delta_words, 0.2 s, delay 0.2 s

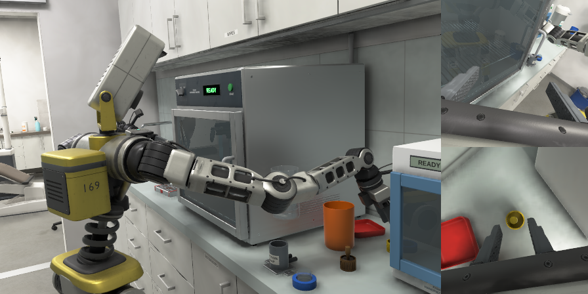R 465 404 1088, 42 91 3, 7 0 -100, 42. L -233 189 1403, 84 33 -43, -44 -5 -89, 110. Base. Camera 499, -1 15 99, 100 6 0

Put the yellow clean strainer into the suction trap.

R right 7 down 9 away 5 cw 2 L right 0 tipaway 0 B500500500
